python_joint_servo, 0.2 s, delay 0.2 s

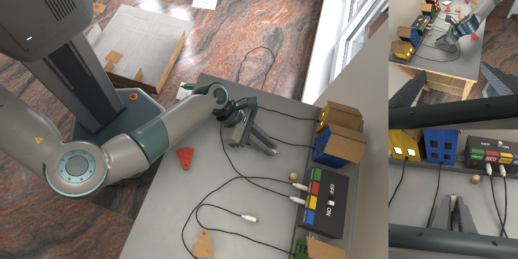R joints 72 -3 -100 80 -159 65 85, 719 208 17, 73 25 -63, 33 -95 0, 17. L joints -13 63 49 128 -72 88 -16, 418 419 272, 46 -58 -67, -74 -67 7, 128. Torso joints 681. Base. Camera 717 -118 701, -28 30 -91, 74 67 -1
right.servo_j([1.255, -0.053, -1.742, 1.393, -2.773, 1.134, 1.479])
right.gripper.move(0.017)
left.servo_j([-0.233, 1.106, 0.857, 2.242, -1.249, 1.536, -0.277])
left.gripper.move(0.128)
torso.move(0.681)
base.move(0.000, 0.000, 0.000)

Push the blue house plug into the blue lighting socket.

right.servo_j([1.263, -0.052, -1.737, 1.397, -2.762, 1.139, 1.473])
right.gripper.move(0.000)
